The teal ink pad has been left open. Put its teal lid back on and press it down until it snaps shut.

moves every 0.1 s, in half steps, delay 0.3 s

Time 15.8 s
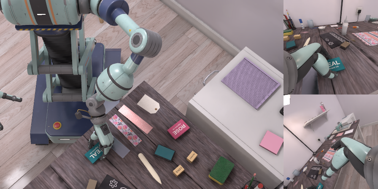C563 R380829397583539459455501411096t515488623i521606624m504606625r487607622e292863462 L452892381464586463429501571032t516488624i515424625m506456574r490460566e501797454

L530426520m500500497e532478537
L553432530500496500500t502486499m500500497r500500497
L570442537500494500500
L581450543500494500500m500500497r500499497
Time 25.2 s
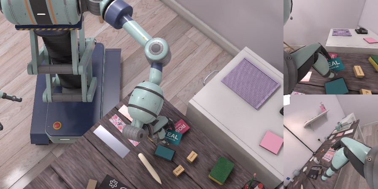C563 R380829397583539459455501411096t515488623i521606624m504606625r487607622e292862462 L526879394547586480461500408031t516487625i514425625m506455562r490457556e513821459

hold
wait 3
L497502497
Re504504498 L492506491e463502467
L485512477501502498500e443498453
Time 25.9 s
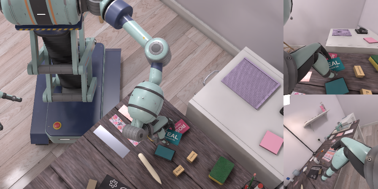C563 R380829397583539459455501411096t515488623i521606624m504606625r487607622e292863462 L526879394547586480461500408031t516487625i514425625m506455562r490457556e513821459

L481514463e428504446
L477516458e417516440
L479518459500502500500
L483518473
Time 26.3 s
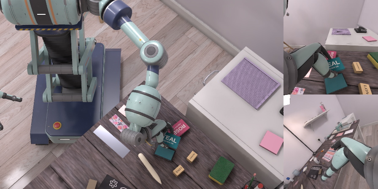C563 R380829397583539459455501411096t515488623i521606624m504606625r487607622e292863462 L524881390547586480460501408031t516487625i514425625m506455562r490457556e509820455

L490516490
L497512500500500500500
L499512504
L499510507
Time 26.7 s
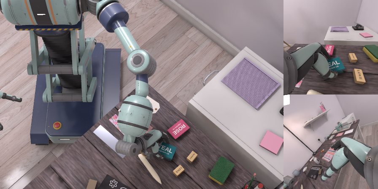C563 R380829397583539459455501411096t515488623i521606624m504606625r487607622e292863462 L520885381547586480459501409031t516487625i514425625m506455562r490457556e498822448

L499510507
L499510507
L499508507
hold
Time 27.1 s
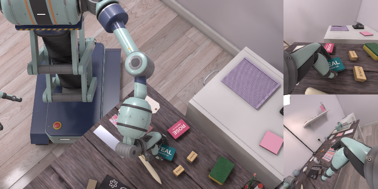C563 R380829397583539459455501411096t515488623i521606624m504606625r487607622e292863462 L520888381547586480459501409031t516487625i514425625m506455562r490457556e496824447

hold
L501500506
L501502506
L501504506
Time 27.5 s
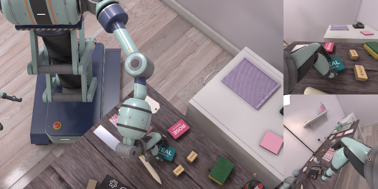C563 R380829397583539459455501411096t515488623i521606624m504606625r487607622e292863462 L520890381547586480459501409031t516487625i514425625m506455562r490457556e496825446

L501506506
L501506506t499487498i502513498
hold
hold
Lt499493499i500507499
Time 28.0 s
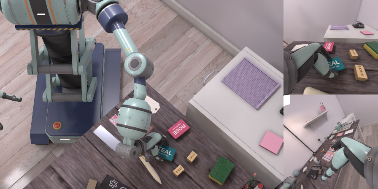C563 R380829397583539459455501411096t515488623i521606624m504606625r487607622e292863462 L520890381548586480459501409031t517487625i515425625m506455562r490457556e496826446

Lt500500501i499500500
hold
Lt500501500i500499500
hold
Lt500501500i501499500
Lt500505500i500495500m500500501
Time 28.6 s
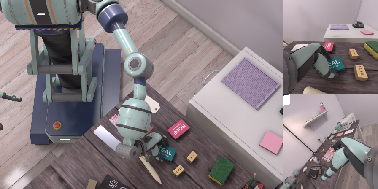C563 R380829397583539459455501411096t515488623i521606624m504606625r487607622e292863462 L520891381547586480459501409034t517488625i514424625m506455562r490457556e495826446

Lt499506500i500492500m500501505r500502505
Lt499503500m500502507r500501505
Lt499500500m500502507r500501505
L498486506m500500506r500501505
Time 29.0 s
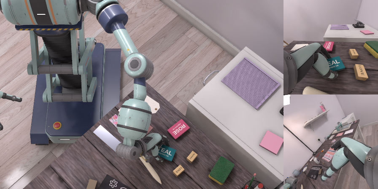C563 R380829397583539459455501411096t515488623i521606624m504606625r487607622e292863462 L520891381547586480459501409037t517490625i515421625m506455563r490457556e495826446

L498466506m500499504r500501505
L497458503497500500500m500499503r500501504
L494466495493500499500
L490480487487500500500
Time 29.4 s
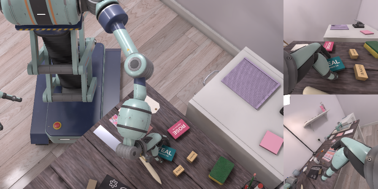C563 R380829397583539459455501411096t515488623i521606624m504606625r487607622e292863462 L520891381547586480459501409042t515493625i515415625m506458570r490458561e495826446

L485488480483500499500
L485496480483500499500
L487504484486500499500
L491512492490500500500
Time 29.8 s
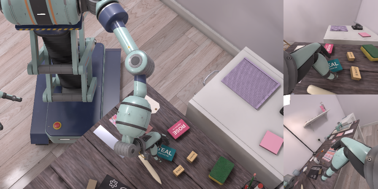C563 R380829397583539459455501411096t515488623i521606624m504606625r487607622e292863462 L519884378547585476459497409042t515492625i515415625m506457574r490459566e496822446

L496516499494500501500
L499518504
L498516506
L499522507
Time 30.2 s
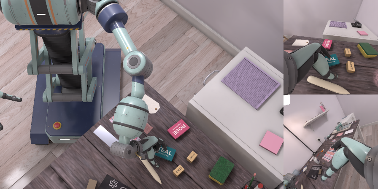C563 R380829397583539459455501411096t515488623i521606624m504606625r487607622e292863462 L516884373548581467459488409042t515492625i515415625m506457574r490459566e494822446

L502526504
L502530504
L502532504
Li497498501
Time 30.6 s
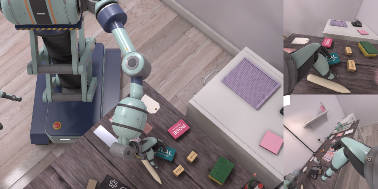C563 R380829398583538459455501411096t515488623i521606624m504606625r487607622e292863462 L516886373549581467459487410041t515492625i517415625m506457574r490459566e493824445

hold
Li494497501
L506530502
Li493496500
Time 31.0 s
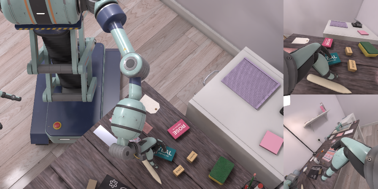C563 R379829398583538459455501411096t515488623i521606624m504606625r487607622e292863462 L515887373550580468460489409041t515492625i519416625m506457574r490459566e492825444

L506522502
L505504504
L503482505i493496499
L498454512498500506500
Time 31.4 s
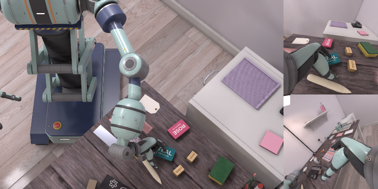C563 R379829398583538459455501411096t515488623i521606624m504606625r487607622e292863462 L515887373550580468460489409041t515492625i518416626m506457574r490459566e492825444

L488432524503500503500i500499499
L477428543510500500500i502502500
L471440551514500501500i503502500e494462501
L472454550516500503500e485460496
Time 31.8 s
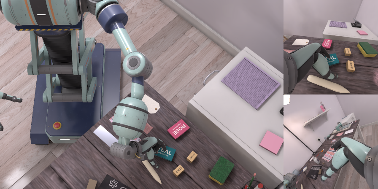C563 R380829397583539459455501411096t515488623i521606624m504606625r487607622e292863462 L516883373548582468459488409043t515492625i512412626m506457574r490459566e495821446

L480466540514500501500i501501500e478468492
L486478530510500500500
L492486516
hold
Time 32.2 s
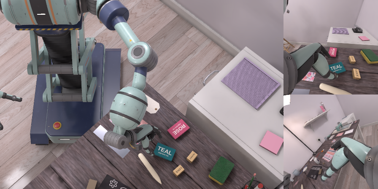C563 R380829397583539459455501411096t515488623i521606624m504606625r487607622e292863462 L510870382547585475459496409042t515492625i515414625m506457574r490459566e499811449

L501500506
hold
hold
hold
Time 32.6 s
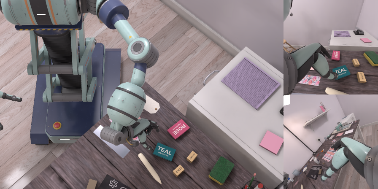C563 R380829397583539459455501411096t515488623i521606624m504606625r487607622e292863462 L508867386547586478459500409042t515492625i515414625m506457574r490459566e499807450

hold
hold
hold
hold
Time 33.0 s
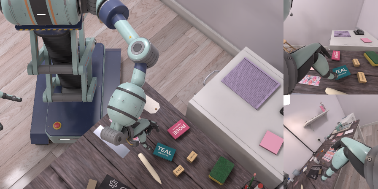C563 R380829397583539459455501411096t515488623i521606624m504606625r487607622e292863462 L508867386547586479459500409042t515492625i515414625m506457574r490459566e499807450

hold
hold
hold
hold
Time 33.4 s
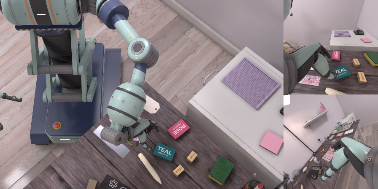C563 R380829397583539459455501411096t515488623i521606624m504606625r487607622e292863462 L508867386547586479459500409042t515492625i515414625m506457574r490459566e499807450

done
